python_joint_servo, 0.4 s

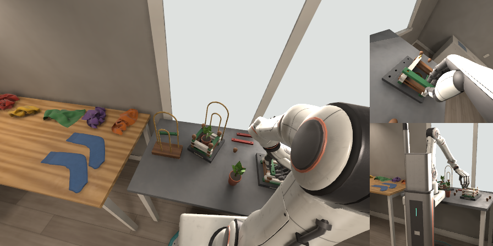R joints 19 2 134 -68 60 102, 395 -256 133, -3 -2 -100, -18 -98 2, 12, tips 21 50 176, 29 83 178, 6 83 178, -18 77 172, -39 81 155. Torso joints 502. Base. Camera 22 159 792, 71 3 -70, 4 -100 0
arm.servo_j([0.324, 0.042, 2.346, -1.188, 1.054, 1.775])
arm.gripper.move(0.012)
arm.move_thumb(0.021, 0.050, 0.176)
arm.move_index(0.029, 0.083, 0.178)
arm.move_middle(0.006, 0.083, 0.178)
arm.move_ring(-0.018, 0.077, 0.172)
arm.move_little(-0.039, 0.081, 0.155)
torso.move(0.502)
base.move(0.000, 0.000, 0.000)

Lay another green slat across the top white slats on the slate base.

arm.servo_j([0.326, 0.055, 2.384, -1.221, 0.990, 1.880])
arm.gripper.move(0.001)
arm.move_thumb(0.023, 0.069, 0.170)
arm.move_index(0.029, 0.070, 0.173)
arm.move_middle(0.006, 0.076, 0.175)
arm.move_ring(-0.018, 0.078, 0.173)
